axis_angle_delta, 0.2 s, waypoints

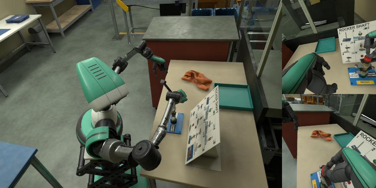R 488 41 1083, -25 44 -86, 87 50 0, 0, tips 19 41 124, 19 50 126, 6 44 66, -10 40 59, -21 40 53. L 447 231 1145, 1 -34 -94, -100 -1 -1, 28, tips 16 -17 124, 15 -76 125, 7 -44 74, -10 -40 66, -21 -39 60. Base. Camera 293 -817 1922, 0 75 -66, 99 -10 -12

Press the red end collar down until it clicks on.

right position: 0.1 0.2 -1.0; rotation: -0.74 0.67 0.08 0.6; thumb: -0.2 1.3 -0.5; index: 0.1 -1.4 -0.6; middle: 0.0 0.0 -0.2; ring: 0.0 0.1 -0.1; little: 0.0 0.1 -0.1
left position: 0.2 0.1 -0.1; rotation: -0.52 0.85 0.00 0.2; thumb: 0.0 0.0 0.0; index: 0.0 0.0 0.0; middle: 0.0 0.0 -0.1; ring: 0.0 0.0 -0.1; little: 0.0 0.0 0.0
base: 0.0 0.0 0.0
